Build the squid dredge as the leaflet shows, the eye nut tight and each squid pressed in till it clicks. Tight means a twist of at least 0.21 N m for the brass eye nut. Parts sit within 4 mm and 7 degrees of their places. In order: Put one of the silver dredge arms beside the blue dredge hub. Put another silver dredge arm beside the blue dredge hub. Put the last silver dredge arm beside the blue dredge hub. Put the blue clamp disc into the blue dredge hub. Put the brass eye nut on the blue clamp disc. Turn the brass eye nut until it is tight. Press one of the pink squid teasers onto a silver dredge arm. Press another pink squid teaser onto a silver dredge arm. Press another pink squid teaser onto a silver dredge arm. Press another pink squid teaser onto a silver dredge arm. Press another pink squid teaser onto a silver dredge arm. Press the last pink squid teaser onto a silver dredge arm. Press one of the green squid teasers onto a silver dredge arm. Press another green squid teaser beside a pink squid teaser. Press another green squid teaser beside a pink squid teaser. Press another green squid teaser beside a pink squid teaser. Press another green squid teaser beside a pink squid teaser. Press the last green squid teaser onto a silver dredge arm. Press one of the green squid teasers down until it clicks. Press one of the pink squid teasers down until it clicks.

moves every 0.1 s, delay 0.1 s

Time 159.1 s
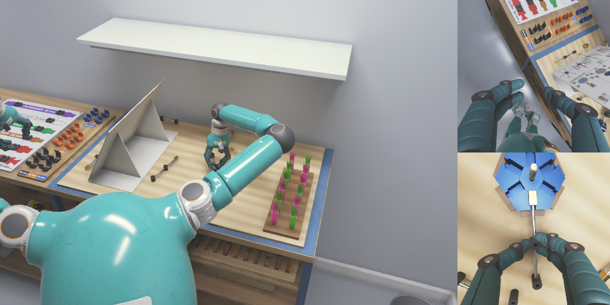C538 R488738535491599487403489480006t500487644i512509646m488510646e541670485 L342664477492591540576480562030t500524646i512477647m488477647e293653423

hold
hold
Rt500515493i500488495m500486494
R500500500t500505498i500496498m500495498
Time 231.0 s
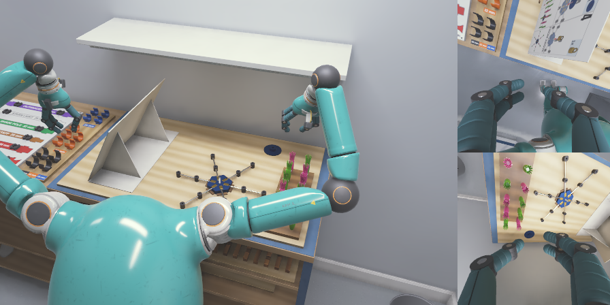C538 R551664496481590539402480500031t500476646i512524647m488523647e571667424 L371664493500599514600500496030t500524645i512477646m488477646e315647456

B500500564
B500500557
B500500546
B500500531
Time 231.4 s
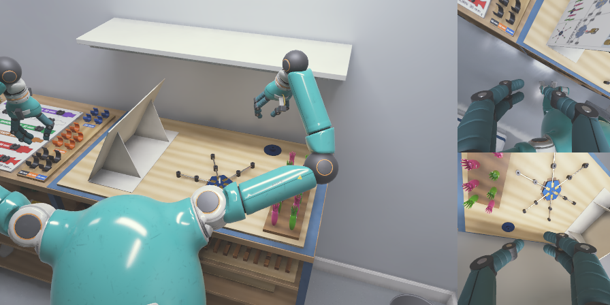C538 R530664517474590535404480482031t500476646i512524647m488523647e564667450 L354664479498599514599500515030t500524645i512477646m488477646e306647432

B500500514
hold
hold
hold
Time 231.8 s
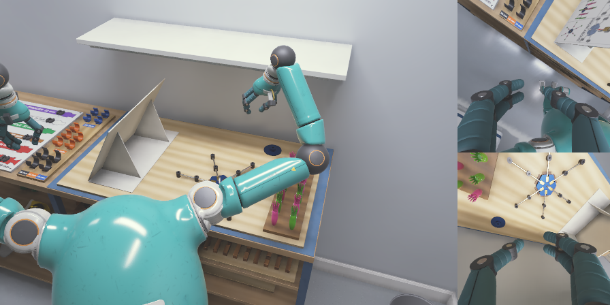C538 R524664522472590533405480476031t500476646i512524647m488523647e561667457 L350664475497599514598500520030t500524645i512477646m488477646e305647425

hold
R499509497500500499500t500497500i500503500m500503500
R499519494499499498500t500495500i500504500m500505500
R500530493498499497500m500504500
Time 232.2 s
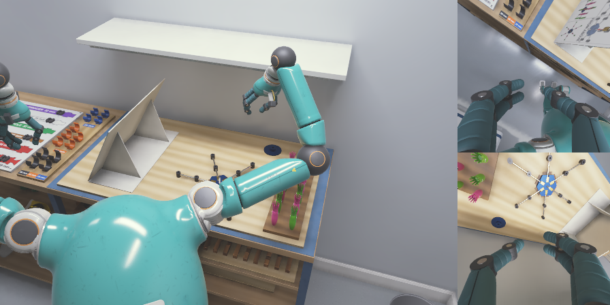C538 R524666521473590533405480476032t500475646i512524647m488524647e561668456 L350664475497599514598500520030t500524645i512477646m488477646e305647425

R500539495498499496500
R503548501497499496500
R506554508496500496500
R509557514496501495500e502505492
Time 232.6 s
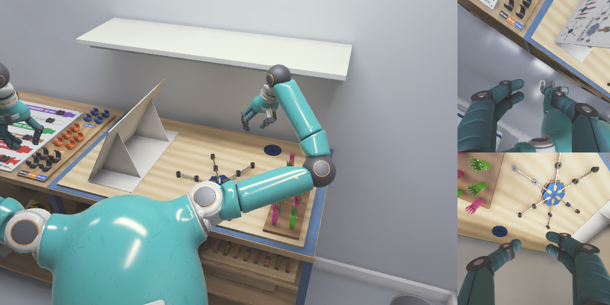C538 R524682520478593530404485475040t500471646i512527647m488527647e564671447 L350664475497599514598500520030t500524645i512477646m488477646e305647425

R511556518495501495500e501504501
R513552524494500495500
R516547531494500495500
R520540540493501495500
